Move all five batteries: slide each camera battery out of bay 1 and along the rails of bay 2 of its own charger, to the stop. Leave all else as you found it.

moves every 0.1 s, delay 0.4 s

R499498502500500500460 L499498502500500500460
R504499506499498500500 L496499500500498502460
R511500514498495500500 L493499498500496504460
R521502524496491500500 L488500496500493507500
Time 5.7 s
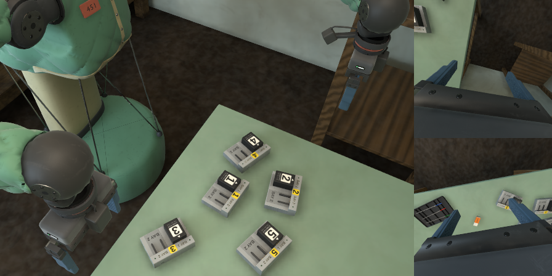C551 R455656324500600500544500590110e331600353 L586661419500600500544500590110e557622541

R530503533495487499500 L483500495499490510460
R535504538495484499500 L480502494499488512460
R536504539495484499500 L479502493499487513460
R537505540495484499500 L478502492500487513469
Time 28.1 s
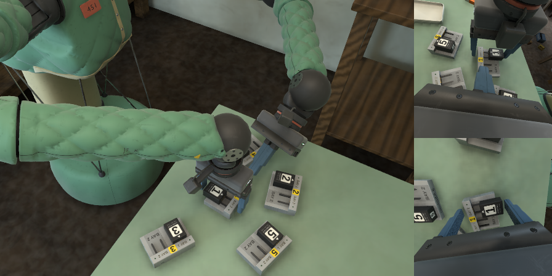C551 R511691364500600500418500557092e391598346 L527680374446564446429500570000e555658530

L499495501
R500499501 L499495501
L500495501
R500499501500500500511 L500496501
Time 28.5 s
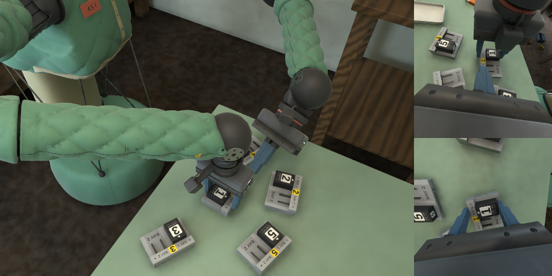C551 R511691364500600500418500557062e391598347 L528679374446564445429500570000e555658530

hold
L499498501
hold
hold
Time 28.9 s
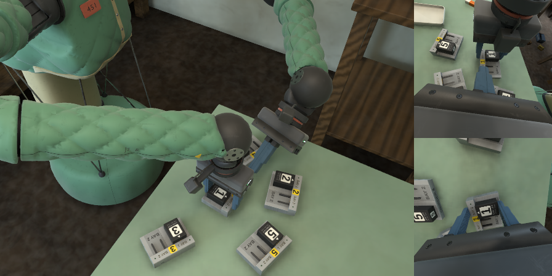C551 R511691364500600500418500557062e391598347 L528678374446564446429500570000e555657530

hold
hold
hold
R498498501
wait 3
R500486501 L500497502
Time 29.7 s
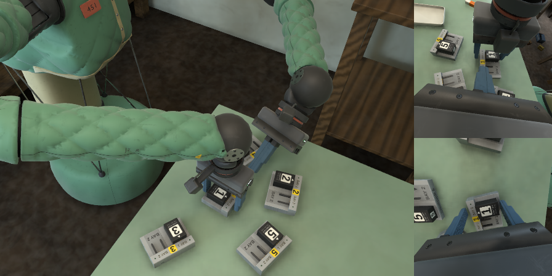C551 R512691364500600500418500557073e391598347 L527678374446564446429500570000e555657529

R502474502499500499497 L501496502
R511471505498497496500 L510494504500497500500e500497500
R522478509497494494500 L520493506500494500500
R532486512496492492500 L530494508500492500500
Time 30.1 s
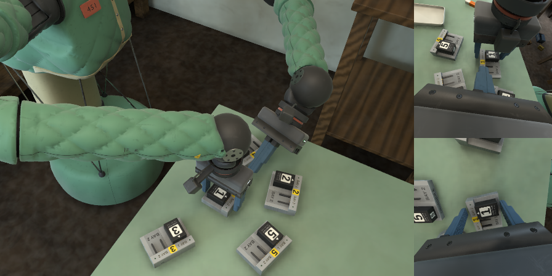C551 R511691364500600500418500557073e391598346 L527678374446564446429500570000e555657529

R538492514495491490500 L534498508500491500500
R539494514494490488500 L536500508500490500500
R539495513494490488500 L535500508500490500500
R538497513494490488500 L535500509499489499500
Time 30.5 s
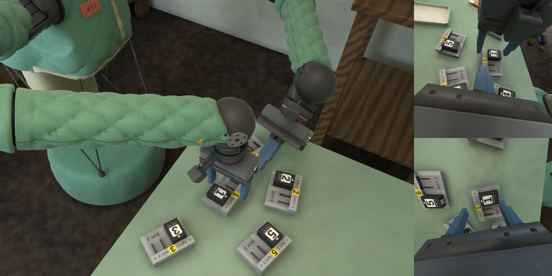C551 R516682365505600498416505554070e392594348 L532676375448564443426500567000e556655532

R537498513495490489500e528507503 L533501509499490499500e503500508
R532499512496491490500 L529502508500491500500
R524501509496494492500 L521502505500494500500
R514501506498497495500 L513502503500496500500
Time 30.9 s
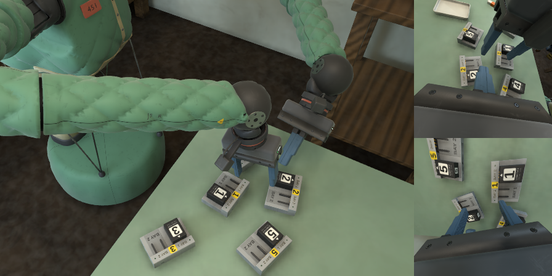C551 R532680371520598492411521541070e400592351 L546676378456564437418499557000e558654538

R505499503499498498500 L506500503
R501499502 L501499502
hold
hold
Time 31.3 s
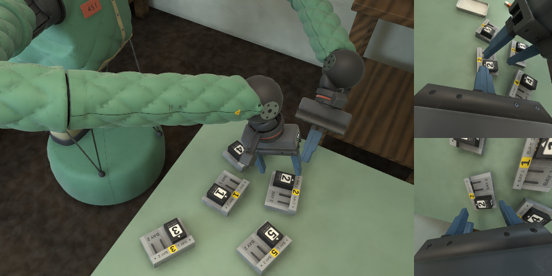C551 R545680375534594489411535528070e408592352 L558678380464564432411500546000e560653543

hold
hold
hold
hold
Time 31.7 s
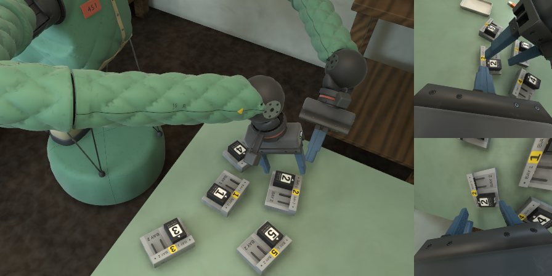C551 R547680376536593489411537526070e409592352 L560678381465564432411500545000e560653543

R498498500 L498498501
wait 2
L500498501
R500500502 L500499500499500500500
R500510501500501500500 L498505498496500501500
R499520499 L497511495494501503500
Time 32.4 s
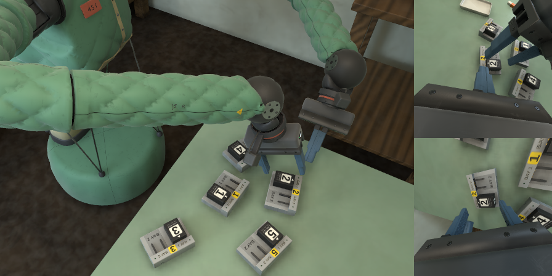C551 R546681376536593489411537526070e408592352 L560678381465564432411500545000e560653543

R499523499 L498515495495501503500
R500520500 L498514495
R500511502 L498509497
R499504502 L498504498
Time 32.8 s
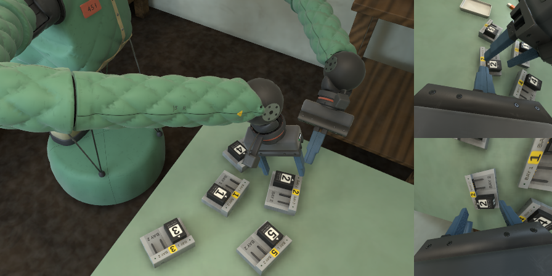C551 R546683375535593489411537527070e409593352 L559680380465562430411500545000e560655543

hold
R499499501 L499499501
R500499501500500500470
hold
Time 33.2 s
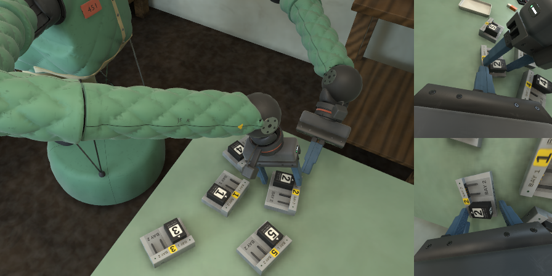C551 R547691375535593489411537527070e411595352 L559686377463559428411500546000e559662542

hold
hold
hold
hold
